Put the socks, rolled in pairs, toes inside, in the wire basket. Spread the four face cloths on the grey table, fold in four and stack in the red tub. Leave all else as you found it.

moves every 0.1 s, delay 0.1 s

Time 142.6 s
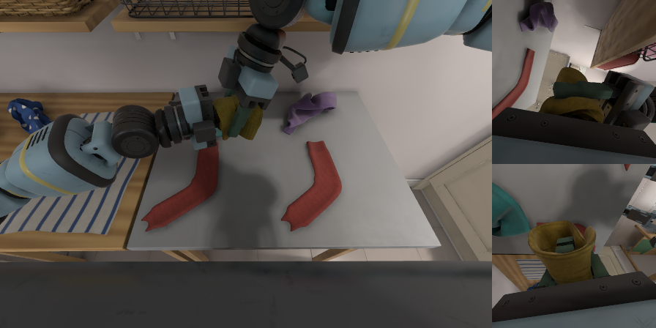C556 R494568323461591486534500406045e584514297 L507563328594507534505400506008e386572276 E500556

hold
hold
R500500501
hold
hold
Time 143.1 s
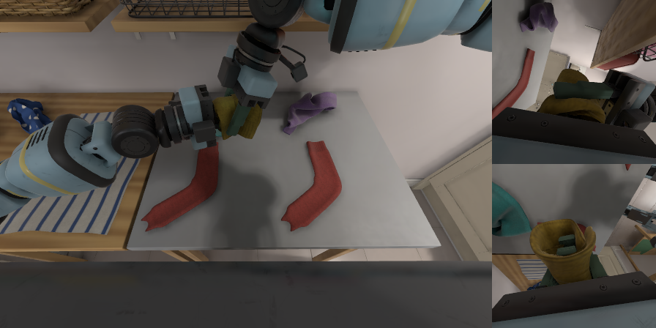C556 R494568324461591486534500406042e584515297 L507563328594507534505400506011e386571276 E500556

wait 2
L498499499500500500503
L496499498501500500503
L496500498501500500497
L495500497
R500500500500500501497 L494500497
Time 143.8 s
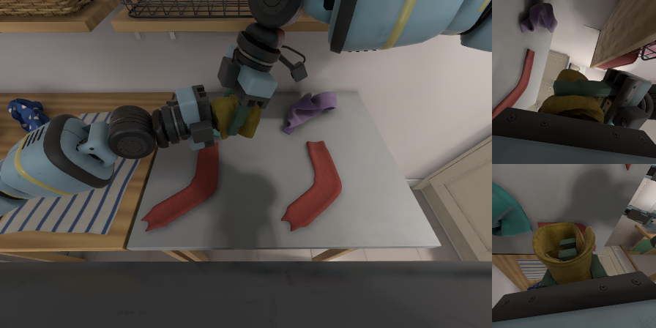C556 R494568324461591486534500406041e584515297 L505563328594506534505400505008e385571276 E500556

R500500500500500501509 L493500497
R501500501500500500497 L493499497
R500500501500500500509 L494499498
R500500500500500500497 L495500498
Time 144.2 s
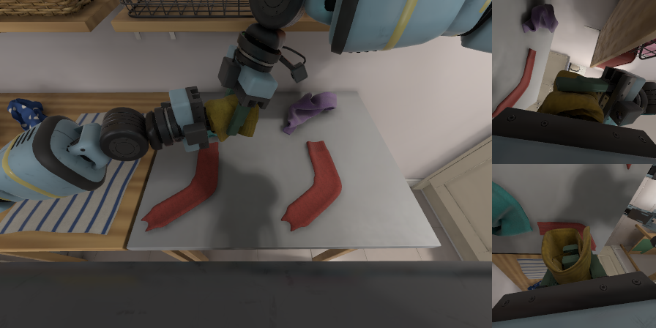C556 R494568324460591486533500406039e584515297 L502563326594507534505400505008e382569274 E500556

L497500498
L498499499
hold
R500500500500500500509
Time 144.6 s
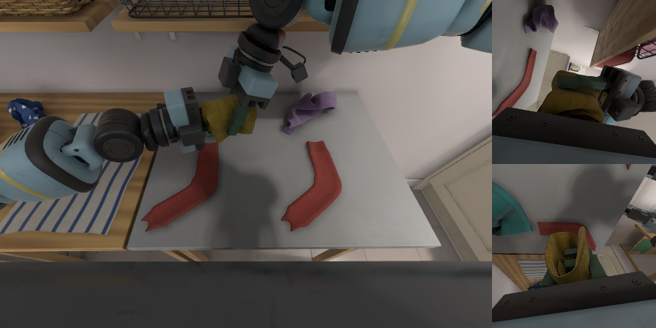C556 R494568324460591486533500406040e584515297 L501563326594506534505400505008e381568273 E500556

R500500500500500500497
hold
hold
hold
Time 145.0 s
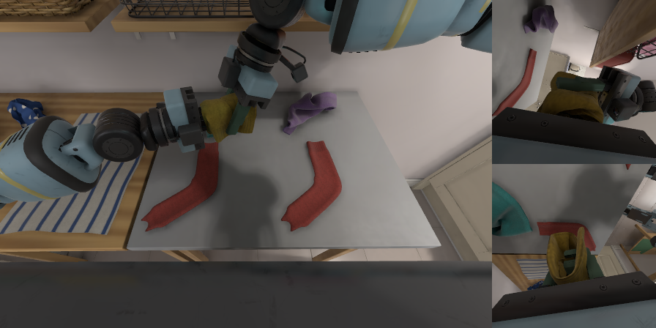C556 R494568323460591486533500406035e584515297 L501563326594506534505400505008e381568273 E500556

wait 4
L501500500
L502500500
L505501501
L507501502
L509501503
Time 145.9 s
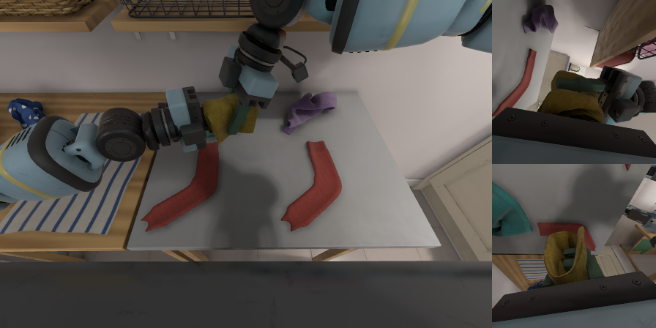C556 R494569324461591486533500406035e584515297 L502563326594506534505400505008e382569273 E500556

L509501503
L509501502
L509501502
R497499500500500500496 L508501502
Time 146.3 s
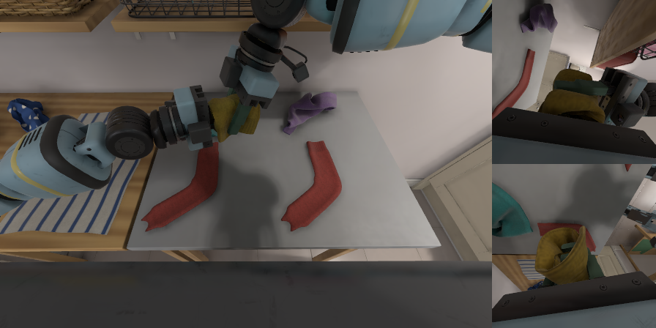C556 R494569324461591486533500406036e584515297 L505563327594506534505400505008e385571275 E500556

R497499500500500500509 L506501501
R496500499501500501497 L505501500
hold
R497499500500500500500
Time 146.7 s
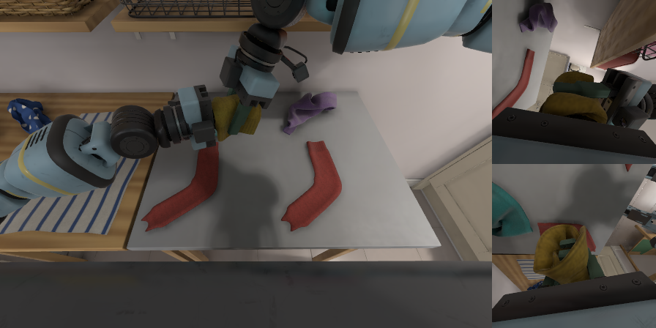C556 R494569324461591486534500406035e584515297 L506563328594507534505400505008e386572276 E500556

hold
hold
hold
R500500500500500500509
hold
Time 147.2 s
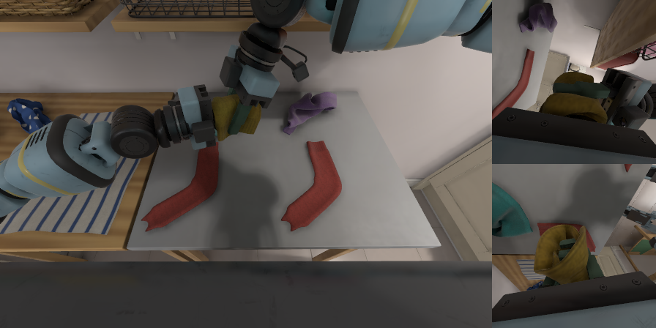C556 R494569324461591485534499406035e584515297 L506563328594506534505400505008e386572276 E500556

R499500500500500500509
hold
hold
R500500500
hold
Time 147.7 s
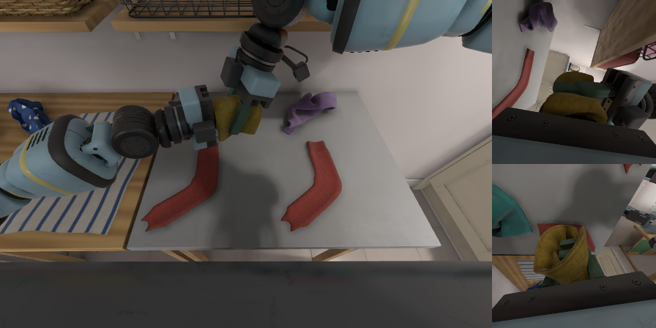C556 R495569324461591485534499406036e584515297 L507563328594506534505400505008e386572276 E500556

hold
hold
R500500500
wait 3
R499500500500500500510
hold
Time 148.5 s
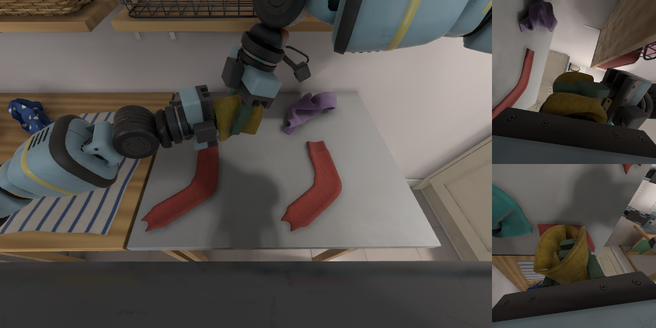C556 R495569324461591485534499406036e585515297 L507563328594506534505400505008e387572276 E500556

R499500500500500500512
hold
hold
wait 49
R497502499499500503500 L500504500499500502495
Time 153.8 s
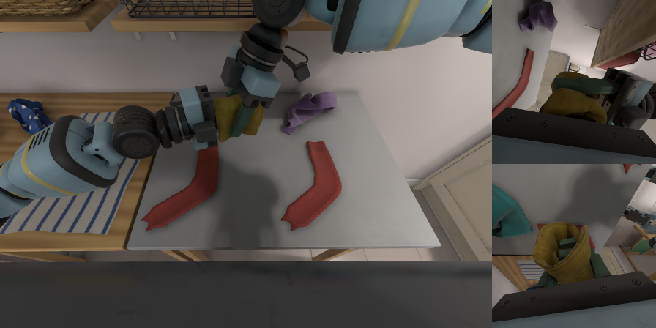C556 R495569324461591485534499406048e585515297 L507563328594506534505400505008e387572276 E500556

R494504498499500506500 L500508499498500505500
R495507497498500507500 L500510498497500507500
R497508497497500508500 L500512498497500509500
R498510497496500510500 L500514497497500510500
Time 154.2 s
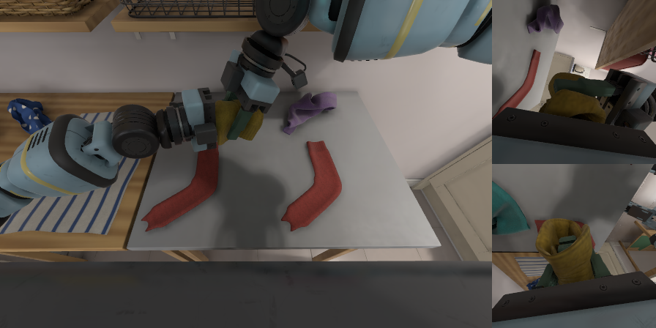C556 R493570323455588483534500406048e587519298 L507566327593513534511401508003e387572276 E500556

R498511497496500511500 L499516497496500510500
R498511496496500511497 L499517497496500511500
R498511496496500512509 L499518496496501512500
R498512496495500513500e515525497 L499518496495500513500
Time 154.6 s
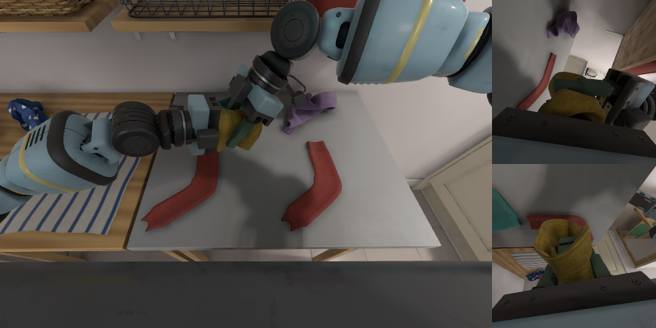C556 R492575321442578479534500406048e592528298 L506573326590530532527405513003e388570278 E500556

R499512496495500513500 L499519496495500513500
R499512496495500512500 L499518496496500513500e505491508
R498512496496500512500 L498518497496500512500e506490509
R498511497496500512500 L498517497496500512500
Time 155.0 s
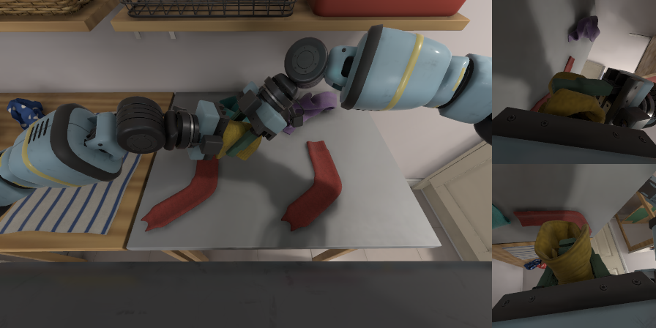C556 R492580320428564474534500406048e598540296 L506581324582548529545413519003e390568281 E500556

R499511497495500511500 L498517496495500511500
R499508497496500510500 L498514497496500510500
R499508497497500509500 L499512497497500509500
R499507498497500508500 L499510497497500508500
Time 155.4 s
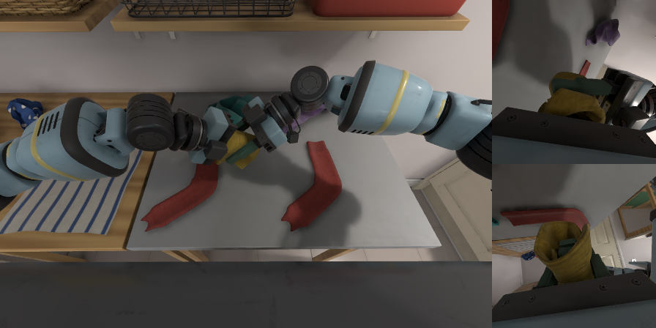C556 R491585318418550470534500406048e601552294 L505588323573563526558423524003e392565284 E500556

R500506499498500506500 L498509498498500506500
R500503499499500503500 L499505499499500503500
hold
hold
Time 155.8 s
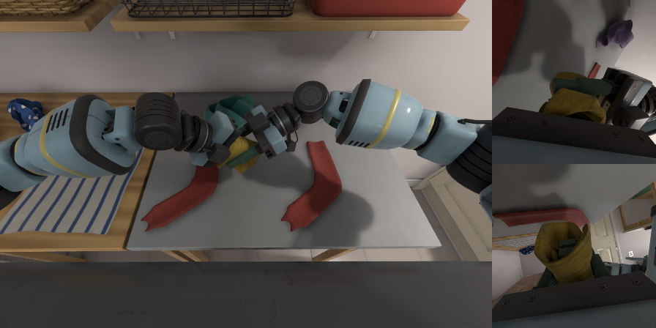C556 R491587318414541469534500406048e602559292 L504592322567570524565429527003e395564286 E500556

hold
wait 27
L500500500500500500515
hold
hold
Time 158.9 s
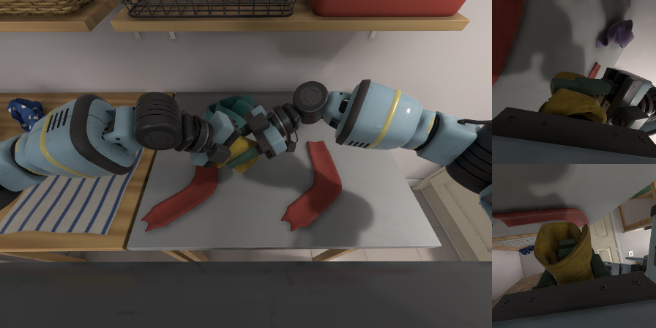C556 R491587318414541469534500406048e602559292 L505592322567570524565429527011e395564286 E500556

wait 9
L500499500
L500499500500500501497
hold
L499500499500500500500
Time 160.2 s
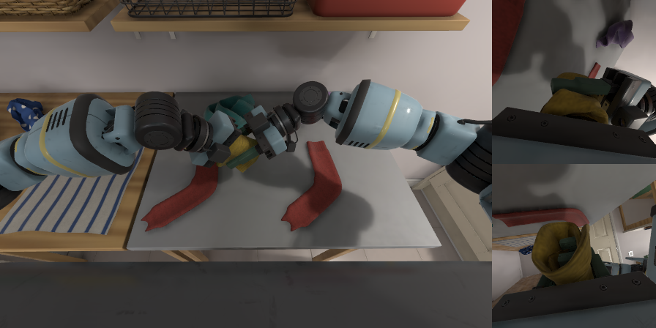C556 R491587318414541469534500406048e602559292 L505592322567570524565429527012e395564287 E500556

hold
L499499500
hold
L499499500
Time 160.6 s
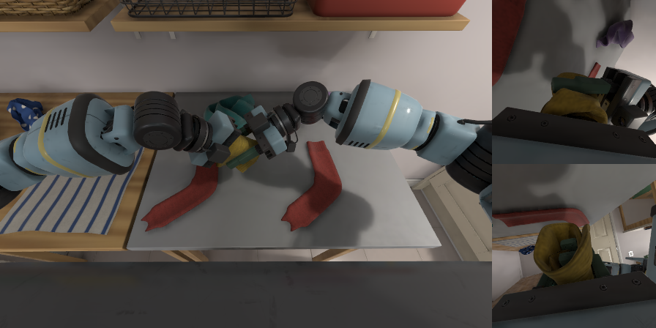C556 R491587318414541469534500406048e602559292 L504592322567570524565429526012e395564286 E500556

L498498499
L498498499
L498497499
L497497499
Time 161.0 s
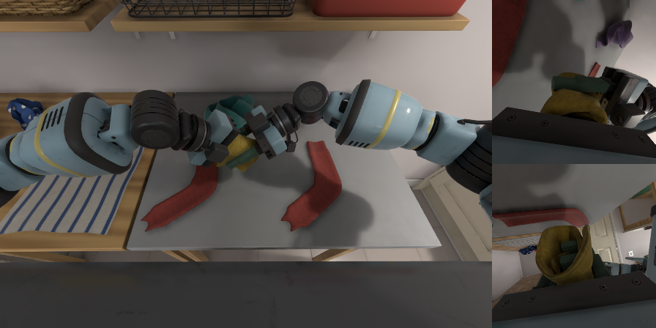C556 R491587318414541469534500406048e602559292 L504591322567570524565429526012e394563286 E500556

L496497499
L496497499
L497497499
L498497499
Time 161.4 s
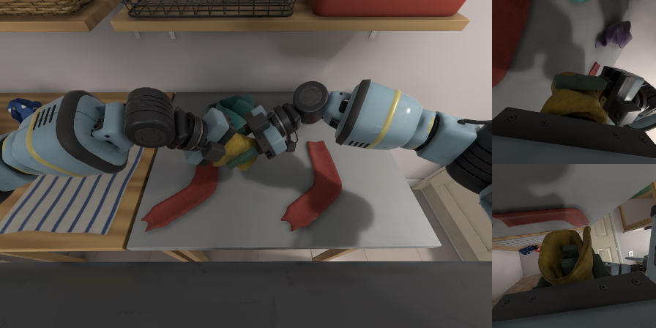C556 R491587318414541469534500406047e602559292 L502589321567570524565429527012e393562285 E500556

L498497499
hold
hold
hold
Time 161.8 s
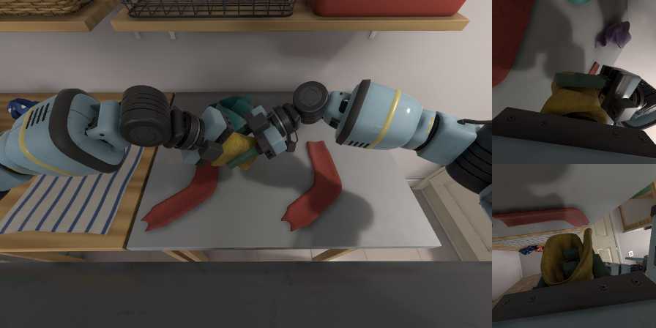C556 R491587318414541469534500406047e602559292 L501588321567570524565429527012e392562285 E500556

hold
R503497501500500500509 L498493500501500498496
R508494503500500500518 L496485500502500495494
R513490505 L495481500502500493494
R516488506500500500511e510491497 L496480500503500492500
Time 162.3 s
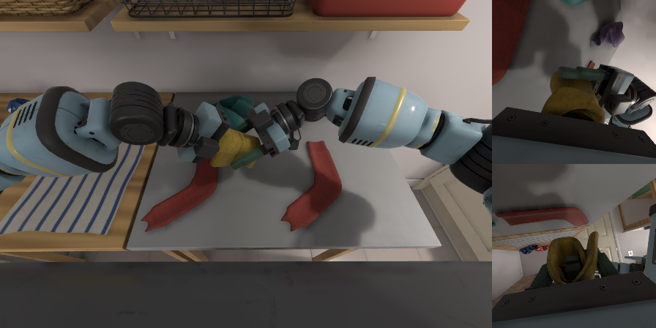C556 R493586319414541469534500406066e603558292 L500584321570567525562425525004e390561284 E500556

R517487507e511490496 L499480501504500491500
R516489506e509493496 L502483502504500490500
R514490506499500502500 L503483503504500488500
R513491506498500503500 L503483503504500487500
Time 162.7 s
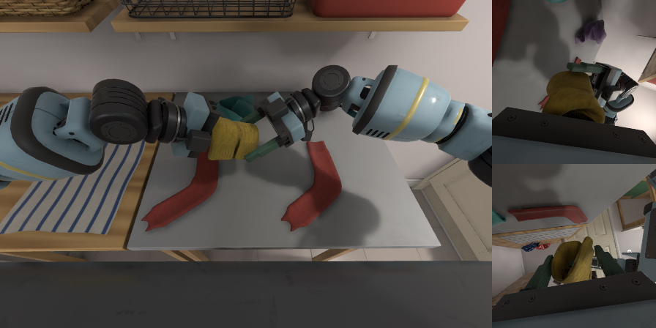C556 R501580321414541469534501406075e607555290 L500576322579554529550416521004e386562281 E500556

R512491506498501505500 L504483504505500486500
R511489506498501508500 L505483504505500486500e496506493
R510490507497501509500e503519493 L504483504505500487500
R510490507496501510500e501525492 L504484504505500487500
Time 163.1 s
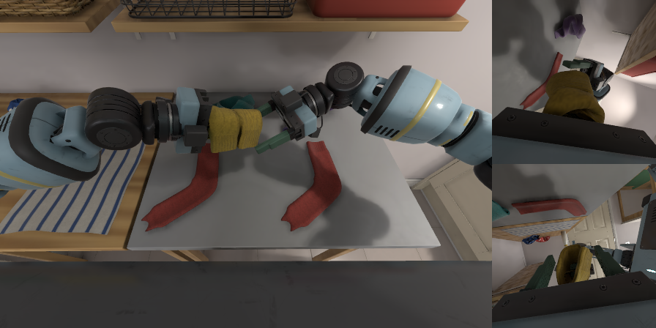C556 R506576324410531469533501406075e610557288 L502568323588534532531406514004e384565277 E500556

R509491506495501511500e500525492 L504486504505500487500
R509490506496501511500e499522492 L504487504504500488500
R507492505496501510500e497520493 L503489503503500490500
R506493504497501509500e497516494 L503491502503500492500
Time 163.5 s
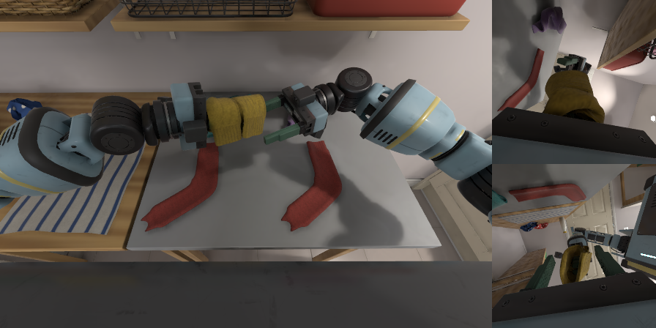C556 R510571327406515469532500405075e610567284 L504562325593515533513401508004e384569275 E500556

R504496503498501507500e498512495 L502494502502500494500
R503497502498501504500e498509497 L501497502502500496500
R501498501499500502500 L500499501501500498500
hold
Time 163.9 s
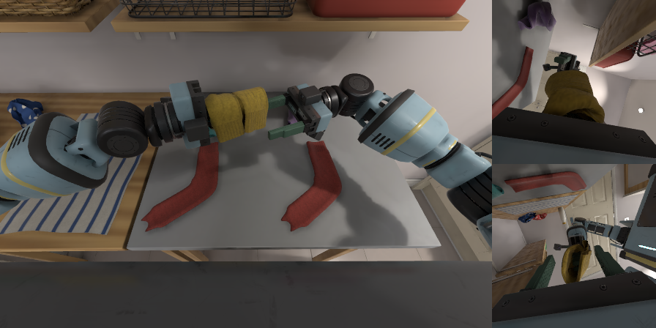C556 R512570328405505470530500405075e609573282 L504560326594507534506400505004e384571275 E500556

hold
hold
hold
hold
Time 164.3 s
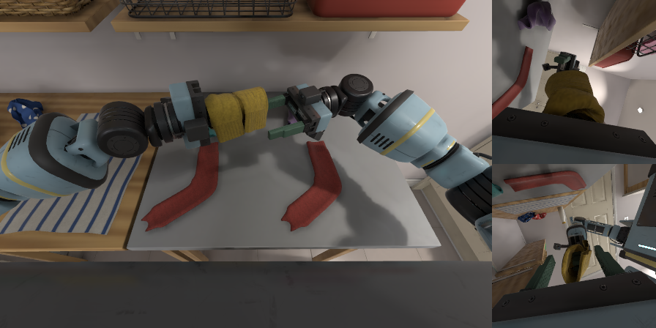C556 R512570328405505469531500405075e609573282 L504560326594507534505400505004e384571274 E500556

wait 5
R506502497500500500497e504506494 L500491500502500494500
R513504493e507510489 L500482500504500489500
R516505492500500500497e509509488 L500479499505500487500
R514503492e508507489 L500480499505500488500
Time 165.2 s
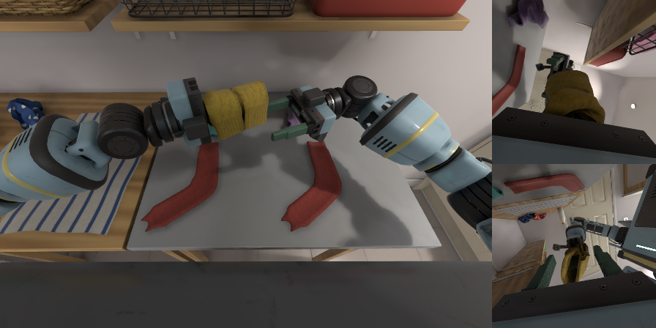C556 R515571326405505470530500405072e610575280 L504556326594498534497400502004e384572274 E500556

R508503495500500500497 L500489500502500493500
hold
R500500500500500500497
hold
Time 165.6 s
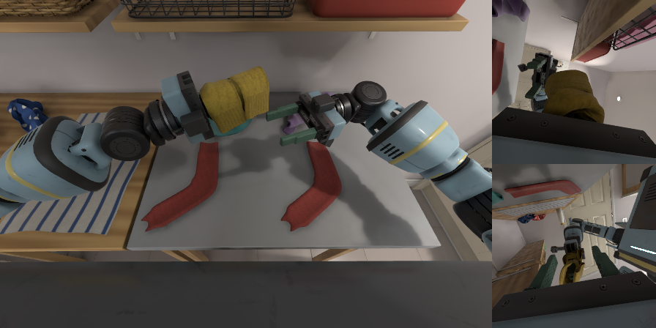C556 R518572324405505470530500405066e613578277 L504551326593486534486401498004e384571274 E500556

R500500500500500500497
hold
R500500500500500500497 L500500500505499501500
L500500500517498506500
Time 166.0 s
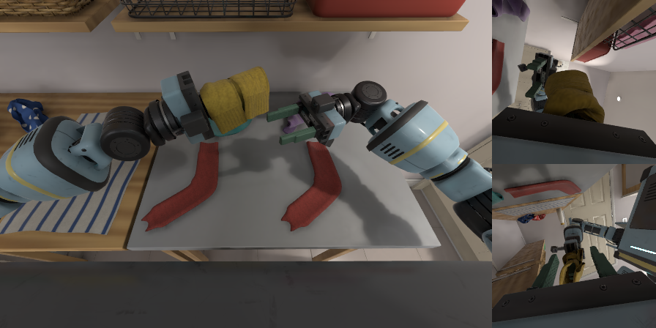C556 R518572324405505470530500405060e613577277 L504551326593486534486401498004e384572274 E500556

R500500500500500500497 L500500500527496510500
L499500500531495511500
R500500500499500500497 L500500499531495511500
L500499500531495512500
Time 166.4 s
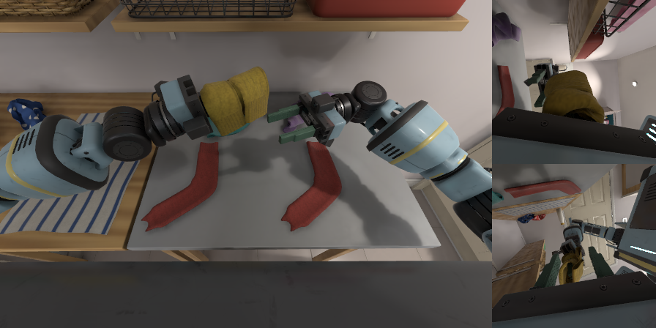C556 R519572324405505470530500405054e613577277 L504551325593486533499407463004e384569275 E500556

R500500500500500500500 L501500500531495512500
L500500500531495511500
L500500500531495511500
L500500500531495512500
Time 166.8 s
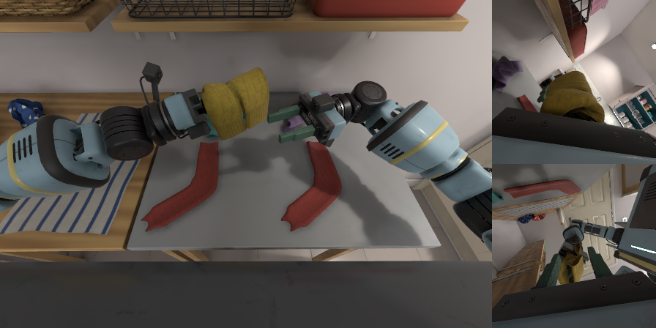C556 R519572324405505470530500405051e613577277 L504551325593486534517436425004e384569275 E500556

L500500500531495512500
L500500500531495511500
L500500500531496511500
L500500501531495512500
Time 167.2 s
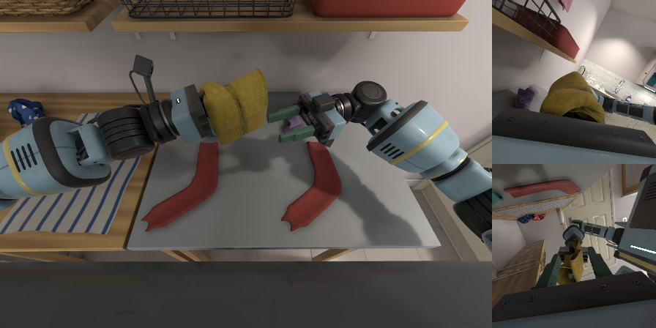C556 R519572324405505470530500405051e613578277 L504551325593486534531483407004e383569275 E500556

L500500501531495512500
L500500500531495511500
L500500500531495511500
L500500499531495512500
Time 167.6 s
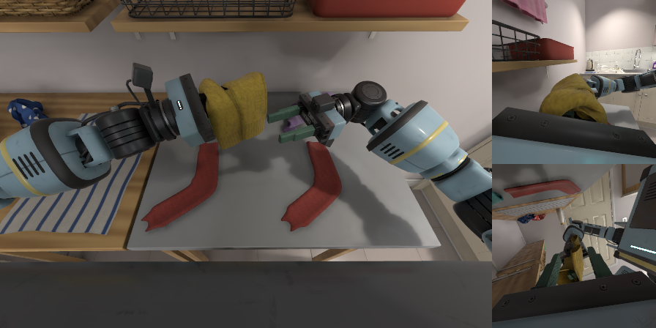C556 R519572324405505470530500405051e613577277 L504551326593486534537534413003e383568275 E500556

L500500500531495512500
L500500500531495511500
L500500500527496510500
L500500500515498506500
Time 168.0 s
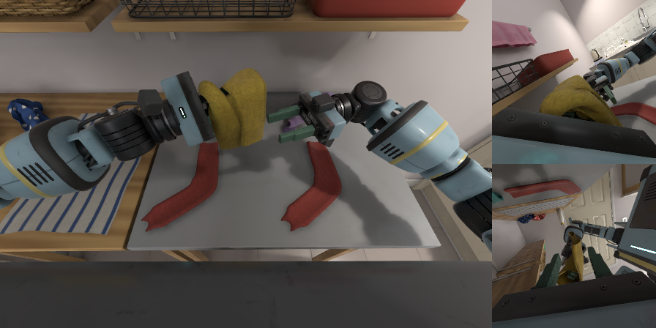C556 R519572324405505470530500405051e613577277 L504551325593486534532576443003e383568275 E500556

hold
hold
hold
hold
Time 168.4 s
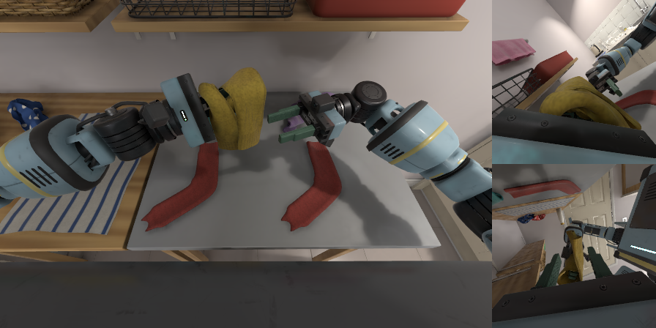C556 R519572324405505470530500405051e613578277 L504551325593486533529584454003e383567275 E500556

hold
hold
hold
hold
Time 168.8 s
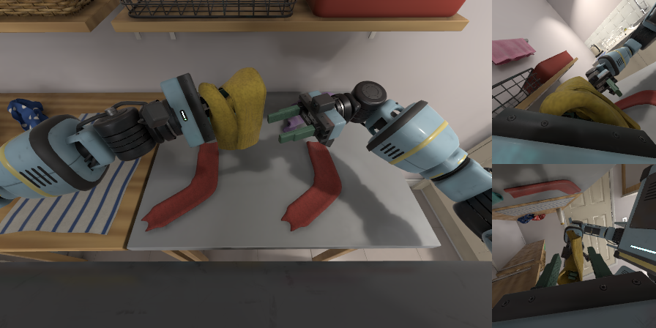C556 R519572324405505470530500405051e613578277 L504551325593486533529584454003e383567275 E500556

L500500500501500500500
hold
R502501500 L499497499
R505501498 L498493498
R510501496 L497488497500501499500
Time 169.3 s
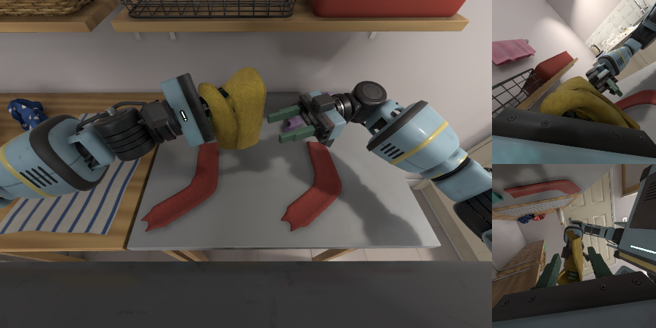C556 R519572324405505470530500405051e613578276 L504550325593486533529584455003e383567275 E500556

R514502494 L496483495
R517503493 L495480494501501499500
R518503492 L495478494501502498500
R515503493 L496481495
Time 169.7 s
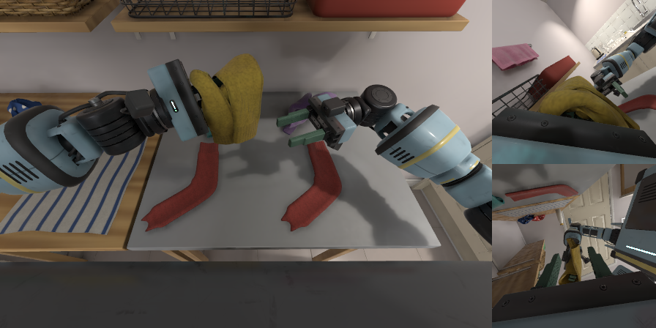C556 R525573322405505470530500405051e617578273 L502543323593484532530584455003e381563275 E500556

R511502496 L497486496501501499500
R507501497 L498492497
L499497499
hold
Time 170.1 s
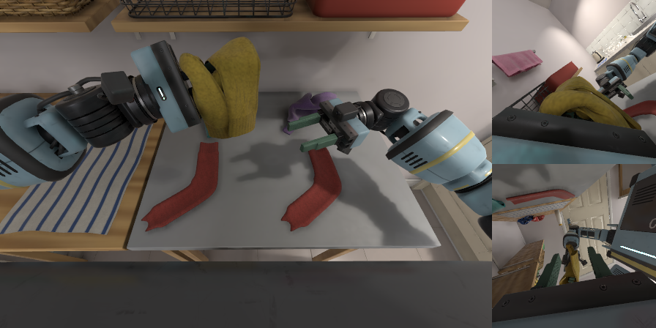C556 R530574319405505470530500405051e620578269 L501537322594482530530584455003e379559275 E500556

hold
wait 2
L500499500518497506500
L500499500536493512500
L500500500542492514500
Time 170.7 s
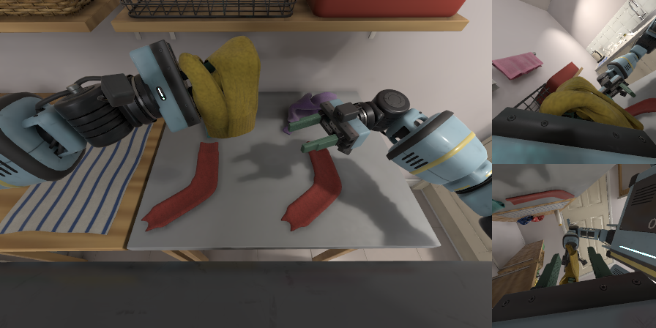C556 R530574319405505470530500405051e620578269 L501537322594482530528590466003e379559275 E500556

L500501500542492514500
L500500500542492513500
L500500500542492513500
L500500500541492514500
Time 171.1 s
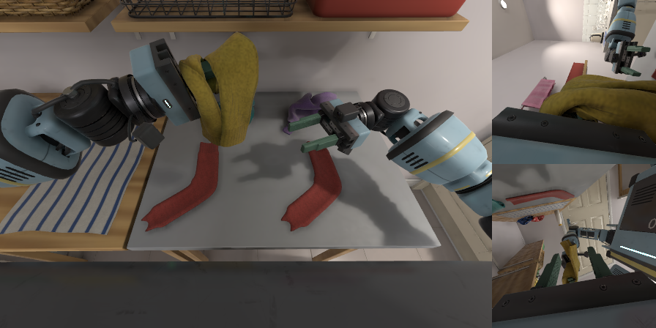C556 R530574319405505470530500405051e620578269 L501537322594482530508595531003e379559275 E500556

L500500500542492514500
L500499500542492513500
L500500500542492513500
L500500500541492514500
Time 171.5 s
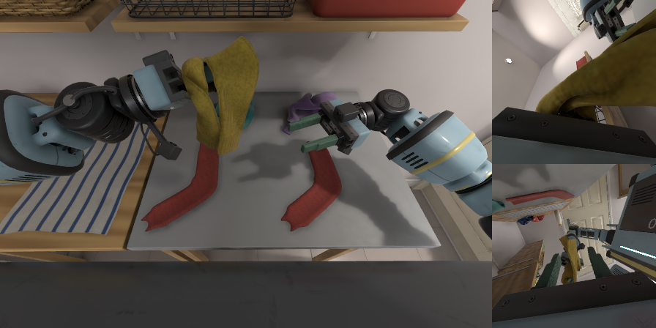C556 R530574319405505470530500405051e620578269 L501537322594482530484556582003e379559275 E500556

L500500500542492514500
L500500499542492514500
L500500500542492513500
L500499500542492513500
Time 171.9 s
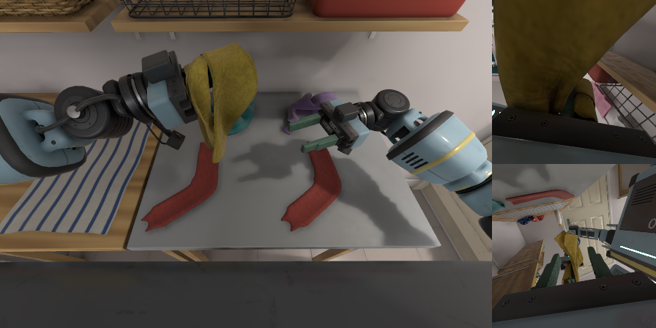C556 R530574319405505470530500405051e620578269 L501537322594483530468491594003e379559275 E500556

L500501500541492514500
L500500500542492514500
L500500500542492513500
L500500500542492513500e502509499
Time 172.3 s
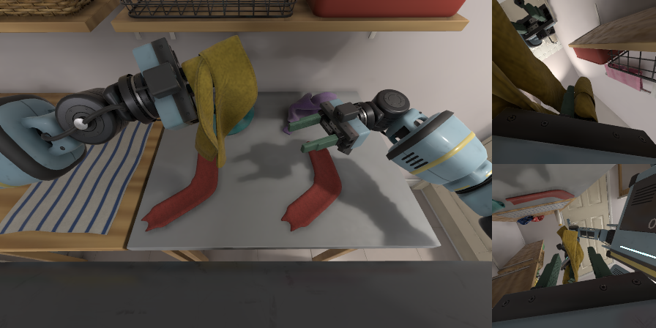C556 R530574319405505470530500405051e620578269 L501537322594482530467430563003e380560275 E500556

L500500500542492514500e502508499
L500499500542491514500e498493501
L500500500542491514500
L500500499542492514500
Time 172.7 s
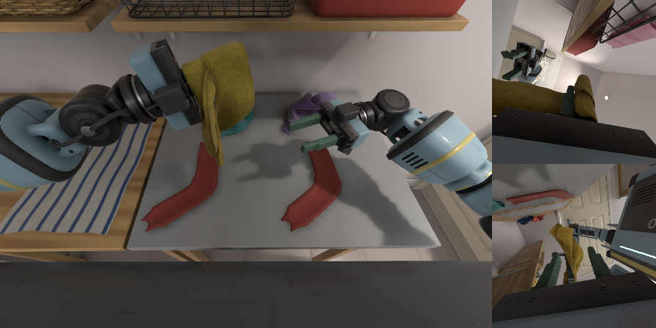C556 R530574319405505470530500405051e620578269 L501537322594482530481402503003e380562275 E500556

L500500499542492514500
L500499500543492514500
L500501500542492514500
L500500500542492514500
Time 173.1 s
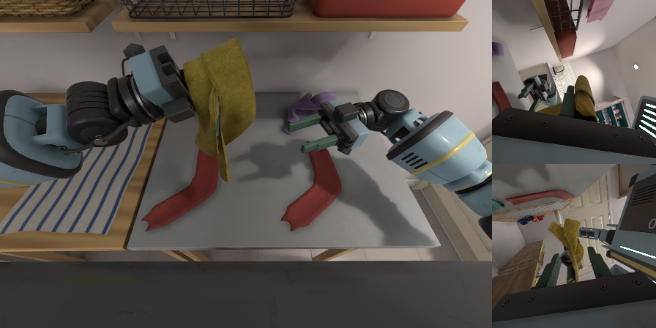C556 R530574319405505470530500405051e620578269 L501537322594482530504420440003e379559275 E500556

L500500500542492514500
L500500500542492514500
L500500500538493512500
L500500500524495507500
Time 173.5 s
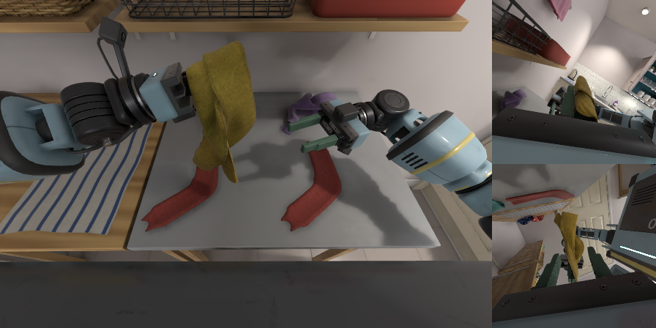C556 R530574319405505470530500405051e620578269 L501537322594483530525475406003e379559275 E500556

hold
hold
hold
hold
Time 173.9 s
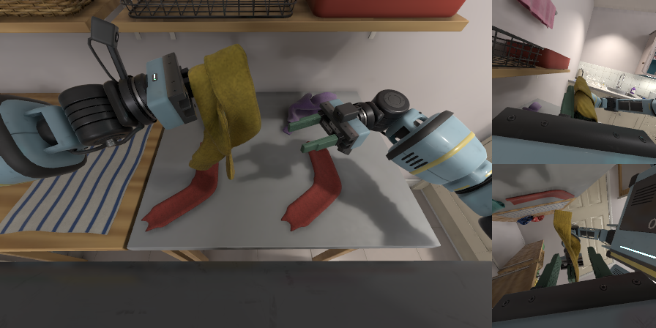C556 R530574319405505470530500405051e620578269 L501537322594482530530498405003e379560275 E500556

L500500500500500501500
hold
L500500500500500500500
hold
